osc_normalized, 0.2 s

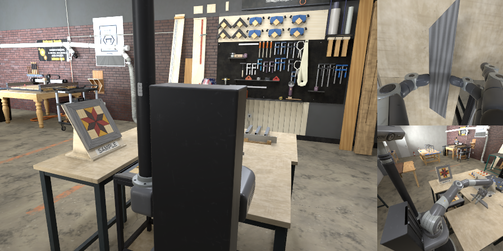R 757 179 67, -7 0 -100, -100 -4 7, 41, tips 0 -34 158, 30 101 174, 0 30 160, -30 100 174. Base. Camera -599 -188 543, 90 38 -24, 39 -92 1

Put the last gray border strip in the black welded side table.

[-0.004, 0.002, 0.004, -0.001, -0.001, 0.014, 0.66, 0.000, 0.000, 0.000, 0.000, 0.000, 0.000, 0.000, 0.000, 0.000, 0.000, 0.000, 0.000, 0.000, 0.000, 0.000]
